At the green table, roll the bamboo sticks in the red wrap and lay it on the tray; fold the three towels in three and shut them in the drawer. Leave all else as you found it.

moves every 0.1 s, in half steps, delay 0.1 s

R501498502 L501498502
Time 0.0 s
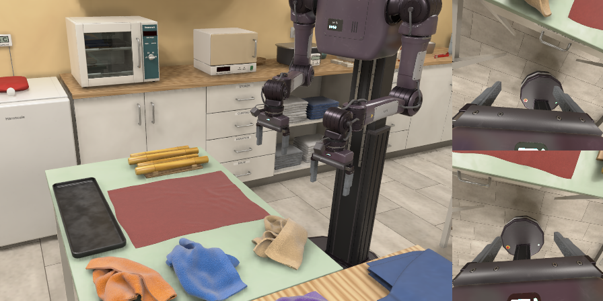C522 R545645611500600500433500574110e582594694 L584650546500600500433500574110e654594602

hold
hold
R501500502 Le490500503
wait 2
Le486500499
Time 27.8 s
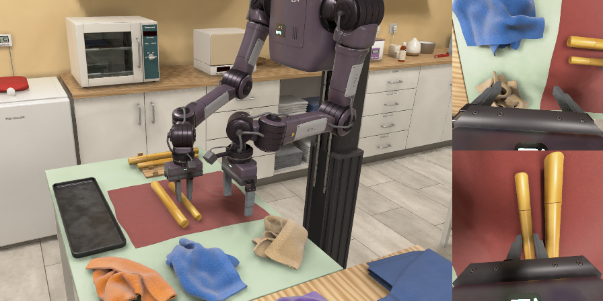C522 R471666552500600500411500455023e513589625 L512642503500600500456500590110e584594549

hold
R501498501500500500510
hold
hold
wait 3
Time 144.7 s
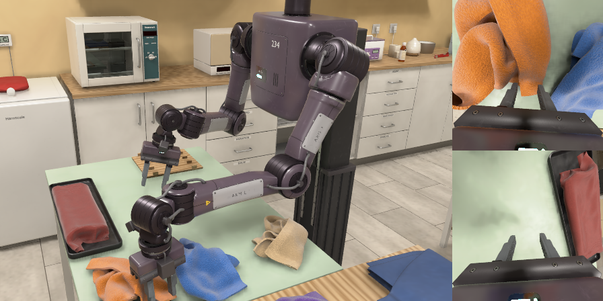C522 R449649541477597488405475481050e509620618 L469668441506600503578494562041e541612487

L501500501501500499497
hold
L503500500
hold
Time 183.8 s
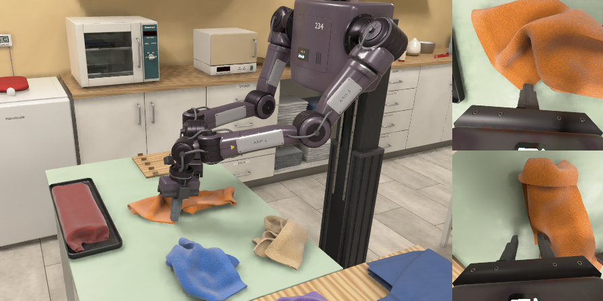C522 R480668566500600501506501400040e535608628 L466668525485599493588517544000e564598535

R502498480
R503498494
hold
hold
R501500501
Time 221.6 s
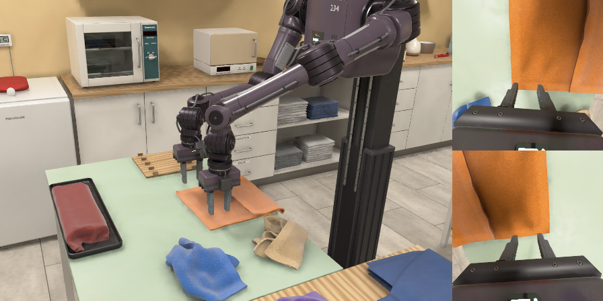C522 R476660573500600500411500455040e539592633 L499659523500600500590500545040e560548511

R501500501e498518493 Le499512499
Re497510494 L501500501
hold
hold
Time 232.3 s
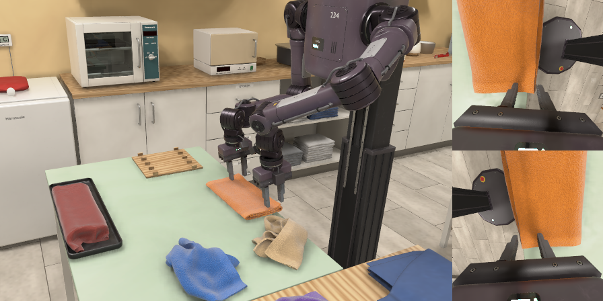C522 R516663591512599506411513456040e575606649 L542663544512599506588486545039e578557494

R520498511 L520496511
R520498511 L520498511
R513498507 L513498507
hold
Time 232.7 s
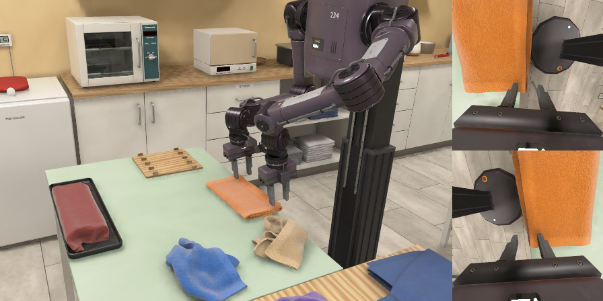C522 R520663593512599506411513456040e578605652 L546663546512599506588486545039e580558493

hold
hold
hold
hold
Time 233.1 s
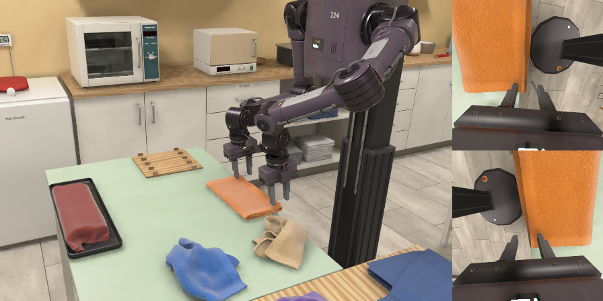C522 R520663593512599506411513456040e579605652 L546663546512599506588486545039e580558493

R490500496 L490500496
R479502491 L479502491
R483506492 L483506492
R494510497 L494510497
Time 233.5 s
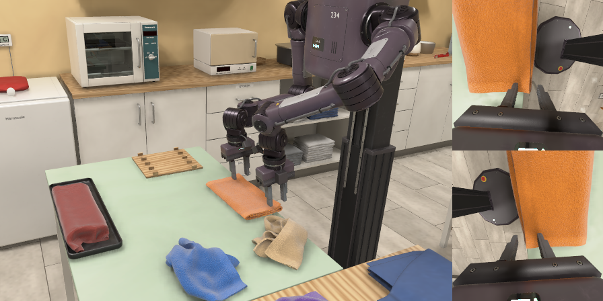C522 R517664591512599506411513456040e577605650 L543663545512599506588486545039e579558494

R501510501 L503510503
R503508503 L504510504
R509506505 L507506504
R516502510 L509502505
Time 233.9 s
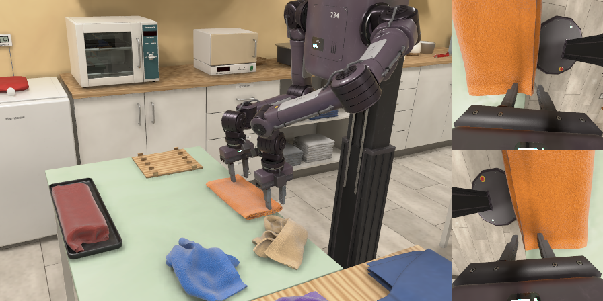C522 R517666591512599505411513456040e576605650 L543666545512599506589486544040e579559495

R520502511 L510500504
R521502512 L511500505
R521502512501500499500 L511500505
R520500511 L510498507
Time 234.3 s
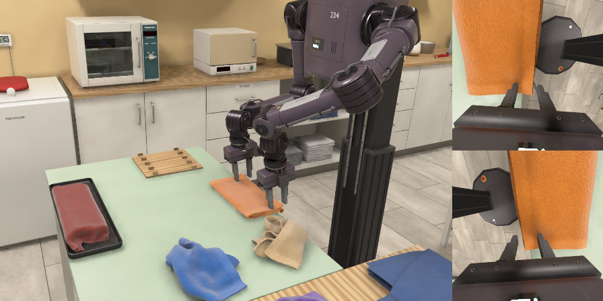C522 R520666593512599505411513456040e578605653 L545666546512599506589487545040e579559494

R516488510499500501500 L509488505499500501500
R511478508499500504500 L509476505499500504500
R510472507497500506500 L509468505497500506500
R509470503497500506500 L510470504497500506500
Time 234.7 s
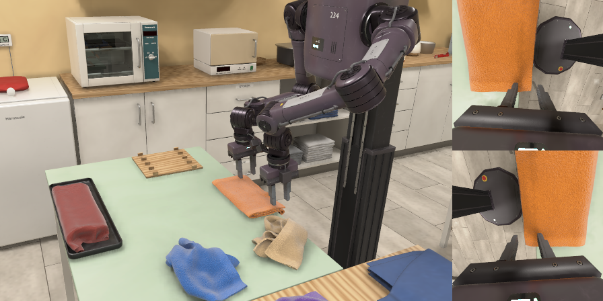C522 R523663594510599505411511456040e581605656 L547662546510599505589489545039e581558493

R506480503 L507482504
L501494501499500501500
hold
hold
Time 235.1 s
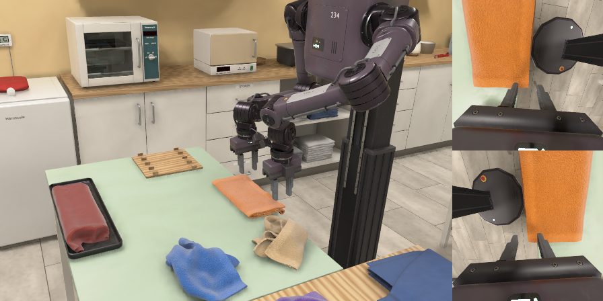C522 R524659595508600504411509456040e583604658 L548659547508600504589491545039e582557491

hold
Le510516501
Le526536502
Le531546505
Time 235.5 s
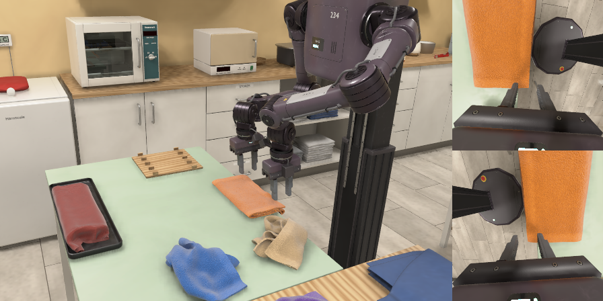C522 R524659595508600504411509456040e583604658 L548659547508600504589491545039e583558491

Le531546508
R501500501 Le531546511
Le530546515
Le530546518
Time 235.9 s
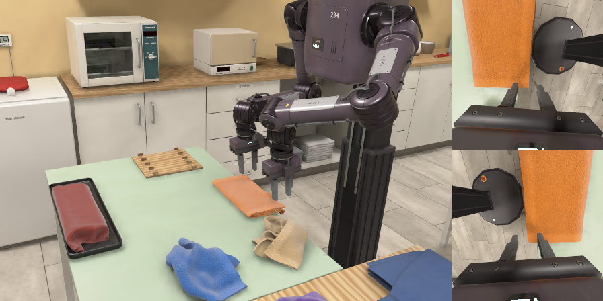C522 R524660595508600504411509456040e583604658 L548659547508600504589491545039e590568493

Le527542521
Le520532517
hold
hold
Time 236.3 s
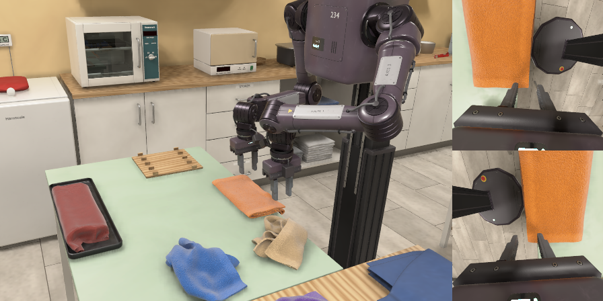C522 R524660595508600504411509456040e583604658 L548659547508600504589491545039e596577497

hold
L534504513499500504496e511488486
L568508524495500509500e519474471
L581510528495500511500e519472471
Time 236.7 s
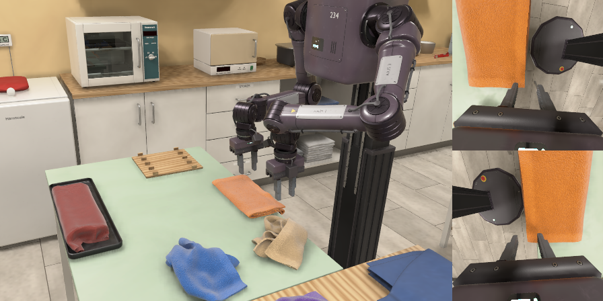C522 R524660595508600504411509456040e583604658 L553660549506600503589494545039e597576495

L576516528495500511500e526486481
L551546522492500517500e538508495
L527574515489500526500e542518502
L517580508486500529500e537516502
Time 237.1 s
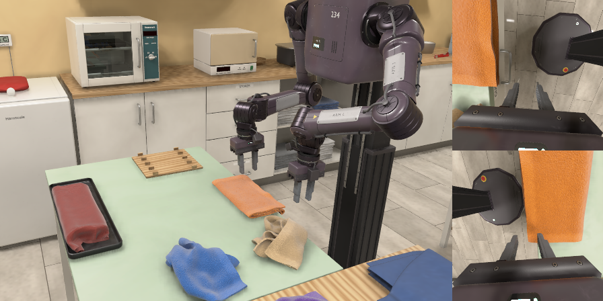C522 R524660595508600504411509456040e583604658 L566668554494600497589507545035e604574492

L513574507486500526500
L509554503489500520500
L503524500
hold
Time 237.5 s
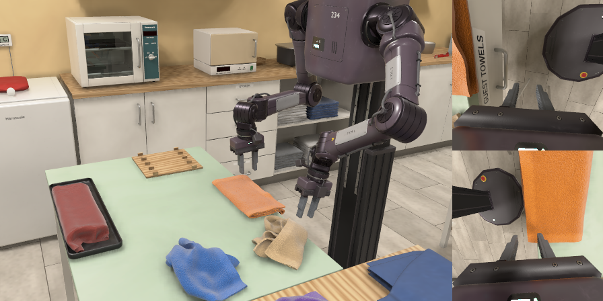C522 R524660595508600504411509456040e582604657 L569682555478597488586525543035e607577493

hold
hold
L503500503e514506503
L502500504e540516505
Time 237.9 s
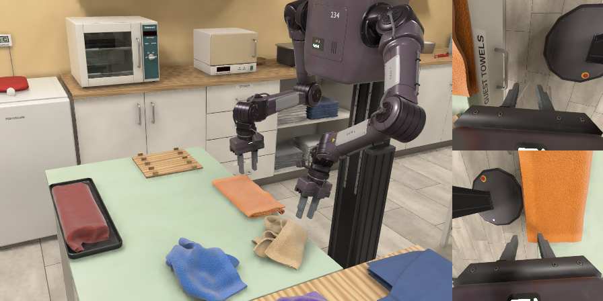C522 R524660595508600504411509456040e582604657 L568682554477597489586526543035e606576493

Le557520507
Le561520511
Le558518514
Le556518517
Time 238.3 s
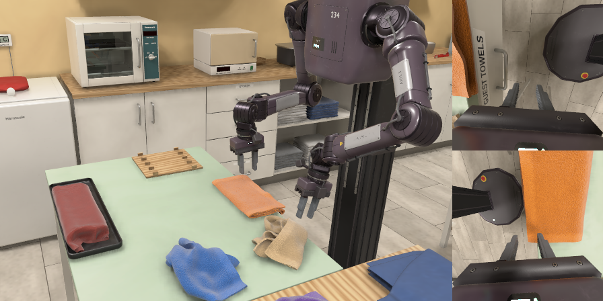C522 R524660595508600504411509456040e582604657 L569682555477597489586525543035e617580494

Le554518519
Le551516522
Le549516524
Le549516527
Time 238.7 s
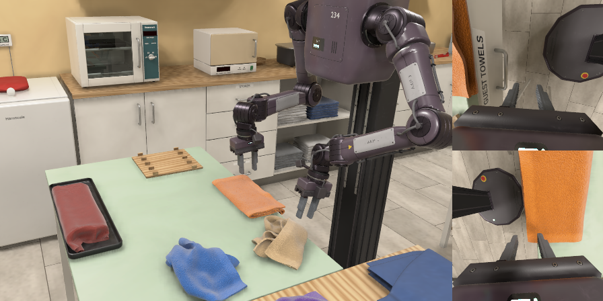C522 R524660595508600504411509456040e582604657 L569682555477597489586525543035e629584499

Le547516531
Le546514536
Le543514539
Le543514541
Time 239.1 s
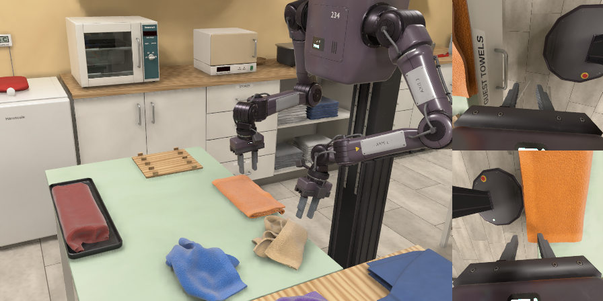C522 R524660595508600504411509456040e582604657 L569682555477597489586525543035e640588506

Le542514546
Le530508535
hold
L500500500
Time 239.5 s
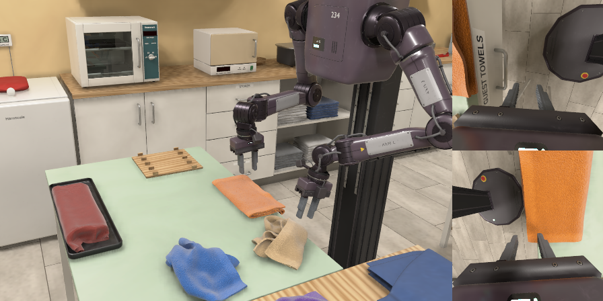C522 R524660595508600504411509456040e582604657 L569682555477597489586525543035e648590515

hold
hold
L492506500492500514500
L484514496486500529500
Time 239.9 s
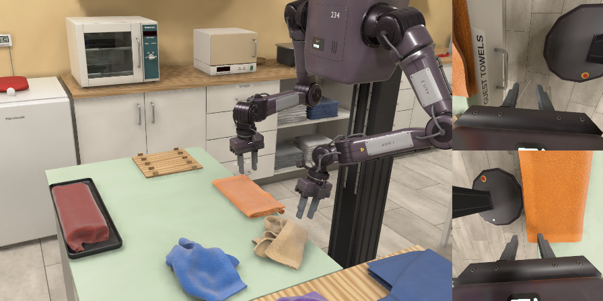C522 R524660595508600504411509456040e582604657 L568682554476596488586527543035e648590515

L483516489484500531500
L483516489484500531500
L483514492484500531500
L483514492482500533500
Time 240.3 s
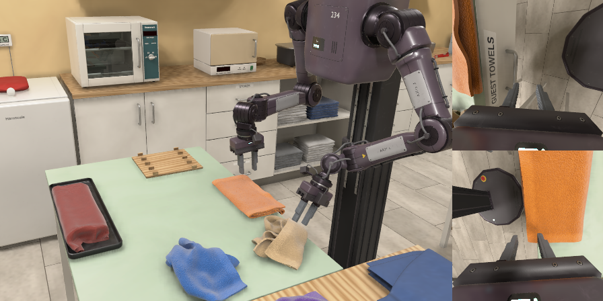C522 R524660595508600504411509456040e582604657 L564686552454586477577551539035e642592514

L484512493482500533500
L484512493484498531500
L484512493485498533500
L484512493485500533500
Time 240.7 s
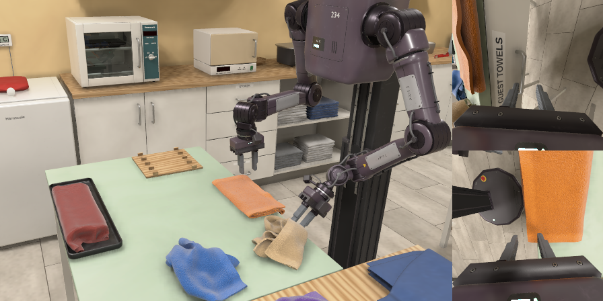C522 R524660595508600504411509456040e582604657 L560689550435568467561573531035e639597521

L484512493484500531500
L486510495484500529500
L494506497491500519500
hold
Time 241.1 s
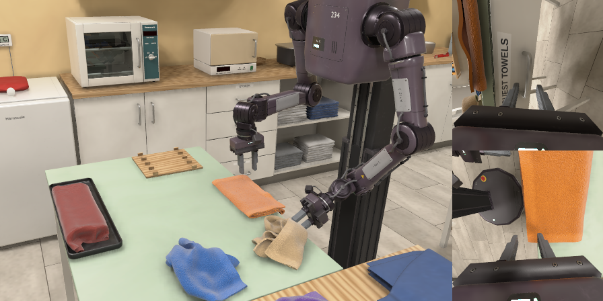C522 R524660595508600504411509456040e582604657 L557692549421548461543588521035e635602534

L501500499
hold
hold
hold
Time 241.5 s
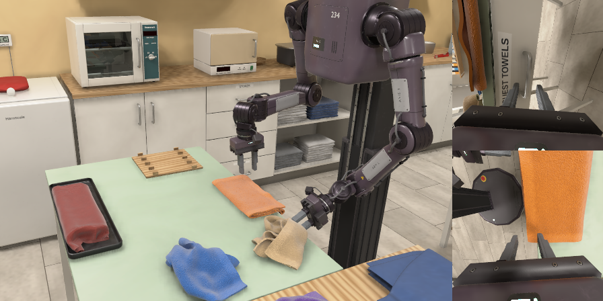C522 R524660595508600504411509456040e582604657 L557692549421547460542588521035e634603536

L484510493
L464520485
L457524481
L460522484
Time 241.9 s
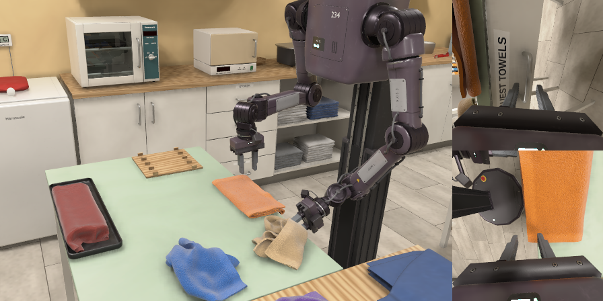C522 R524660595508600504411509456040e582604657 L552695546421547460542588521035e632603537

L476512491
hold
L504500501
hold
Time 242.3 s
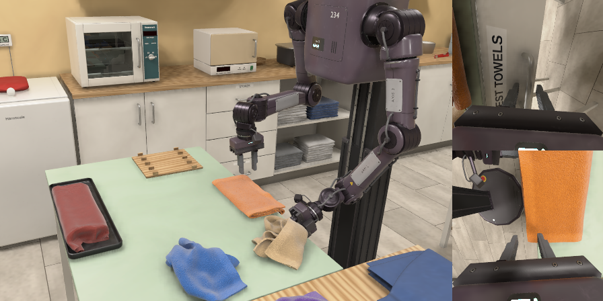C522 R524660595508600504411509456040e582604657 L547697544421547460542588521035e628604539

L501500501500500500493
hold
L499498501500500500493
L501498501
hold
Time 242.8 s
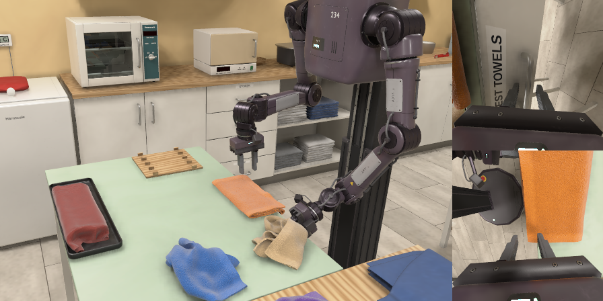C522 R524660595508600504411509456040e582604657 L547697544421547460542588521035e628604539

L501500501500500500493
hold
L500498500500500500493
hold
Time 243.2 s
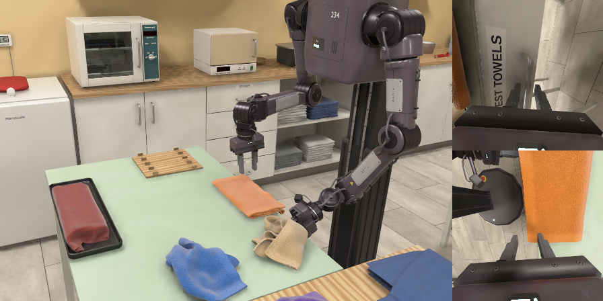C522 R524660595508600504411509456040e582604657 L547697544421547460542588522027e628604539

L501500501500500500493
hold
L501498501500500500493
hold
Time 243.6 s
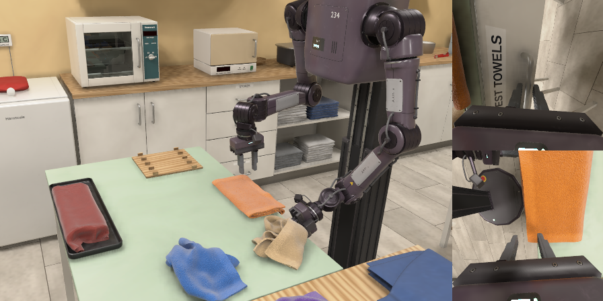C522 R524660595508600504411509456040e582604657 L547697544421547460542588522021e628604539

L503500500500500500494
hold
L501498501
hold
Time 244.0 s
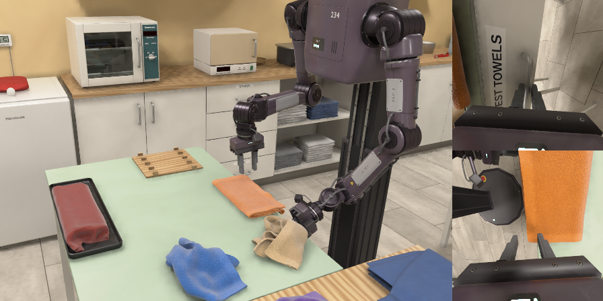C522 R524660595508600504411509456040e582604657 L547697544421547460542588522014e628604538

hold
L500500500499500501496
hold
hold
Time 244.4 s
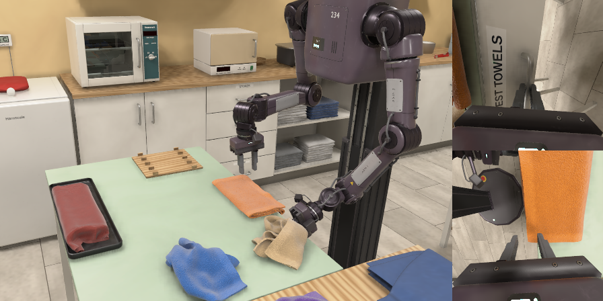C522 R524660595508600504411509456040e582604657 L547697544421547460542588521011e628604539

hold
L511500505
L524500512
L543500522501500496500
L562500531504500490500
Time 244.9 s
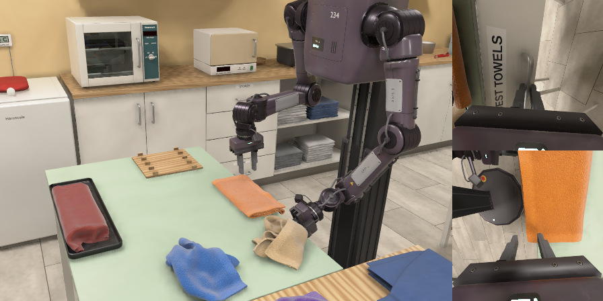C522 R523660595508600504411509456040e582604657 L548697545421546460541589521011e628604539

L567502534507500487500
L564502534507500487500e529492481
L559502531507500484500e526490478
L557502530508502483500
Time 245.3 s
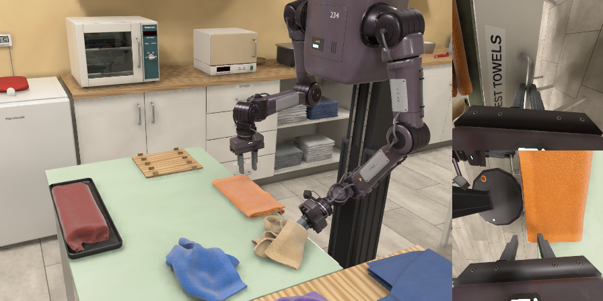C522 R524660595508600504411509456040e583604658 L558697550424553462547585524011e634603537

L559502531508502483500
L557502530508500486500
L543502522
L523502514503502494500
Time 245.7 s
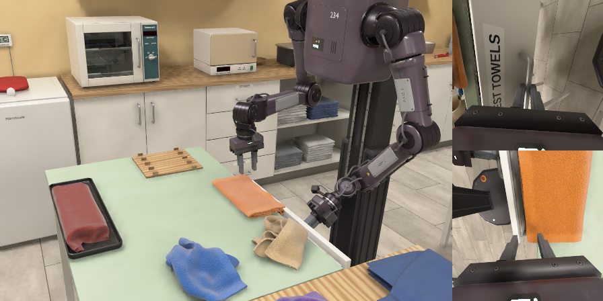C522 R524660595508600504411509456040e582604657 L568697554430562465555578528011e640601534

hold
L514502508
L517502511
L536502520504500493500
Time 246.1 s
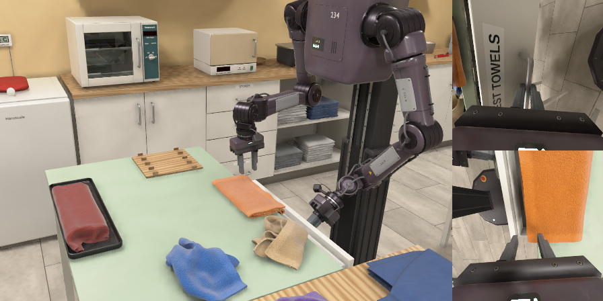C522 R524660595508600504411509456040e582604657 L569697555431563465556577529011e640601533

L557504530507500487500
L570504537507502484500
L570504537508502483500
L570504537508502483500
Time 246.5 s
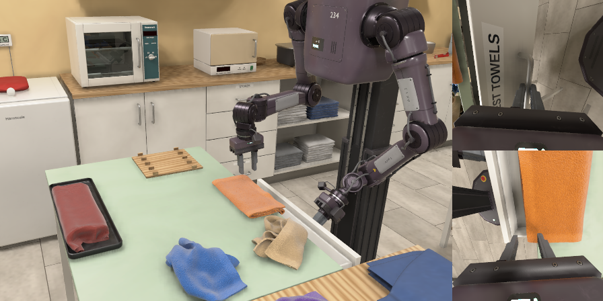C522 R524660595508600504411509456040e583604657 L576697559434568467560574531011e644600533

L567504537508502483500e520490494
L567504537508502483500e518490495
L564504534508502486500e520492497
L549504527505502489500
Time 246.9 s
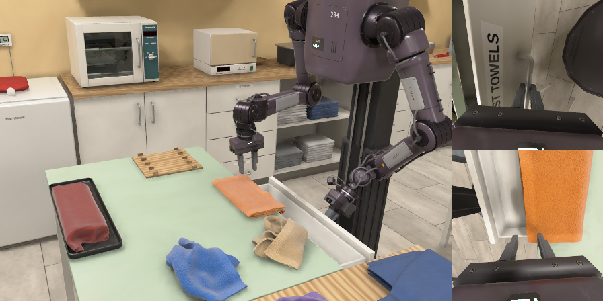C522 R524660595508600504411509456040e582604657 L587698564441575470567566534011e648598532

hold
hold
hold
L542506523507500487500
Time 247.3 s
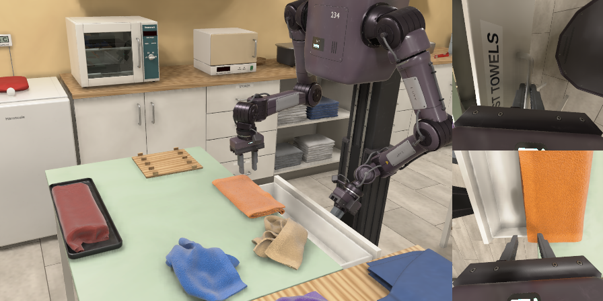C522 R524660595508600504411509456040e582604657 L592698566444577471569563535011e650597532

L563506535511500480500
L556506531508502483500
L530506518
hold
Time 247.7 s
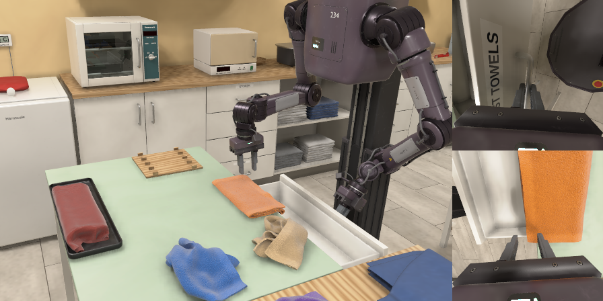C522 R524660595508600504411509456040e582604657 L598698570449582474573557537011e652596532

hold
L537506522508502486500
L556506531512502479500
L550506529508502483500
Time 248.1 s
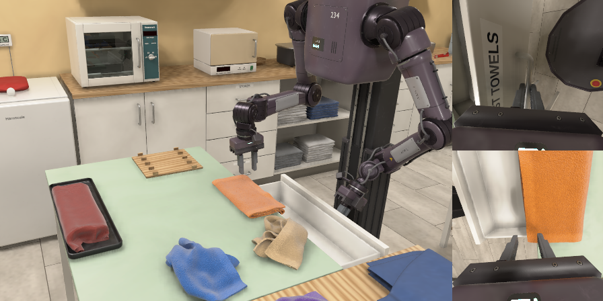C522 R524660595508600504411509456040e582604657 L600698570452584475575554538011e653595531

hold
L516506512
hold
L519506512504502493500
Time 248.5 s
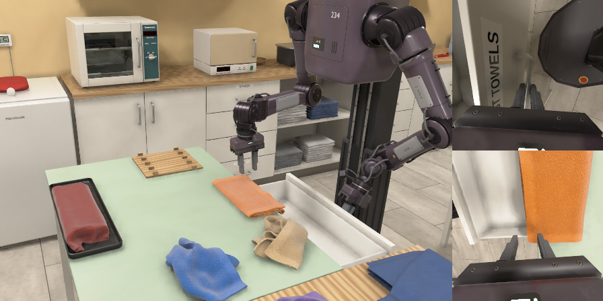C522 R524660595508600504411509456040e582604657 L604698573456587477577549539011e654594531

L537508522508502486500
L556508531511502480500
L550508529508502483500
hold
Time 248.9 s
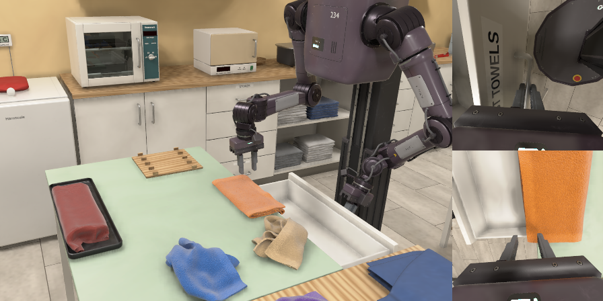C522 R524660595508600504411509456040e582604657 L608698575461590480580544541011e656593530

hold
hold
Le493502493
Le480506486
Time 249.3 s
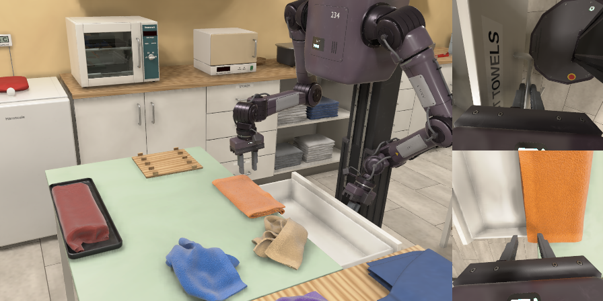C522 R524660595508600504411509456040e582604657 L610698576463591481581542541011e656593530

Le468510481
Le461512480
Le460510481
Le459510483
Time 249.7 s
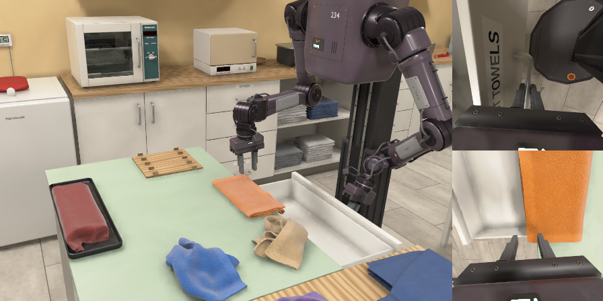C522 R524660595508600504411509456040e582604657 L610698576463591481581541541011e650595526

L513508512503502494500e460510484
L529508519505502489500e478502485
L547508529509502481500e500494486
L547508529511502483500
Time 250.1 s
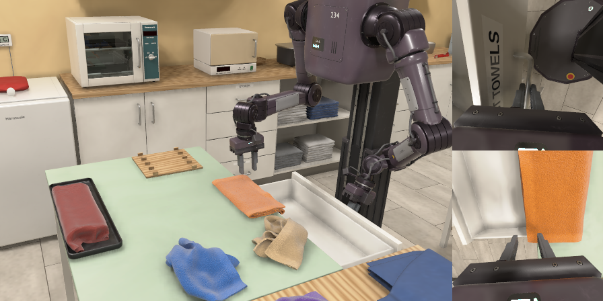C522 R524660595508600504411509456040e582604657 L611698576465592482582539542011e643597523

hold
hold
hold
L512508511503502494515
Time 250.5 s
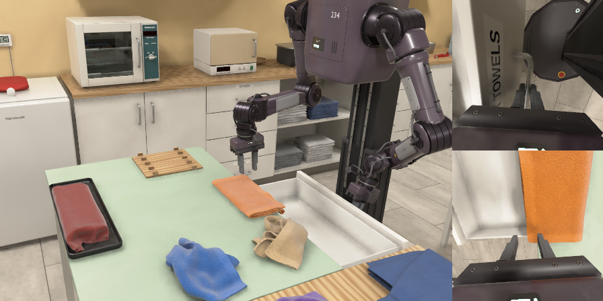C522 R524660595508600504411509456040e582604657 L616698578470594485584533543011e643596522

hold
hold
L509506508
hold
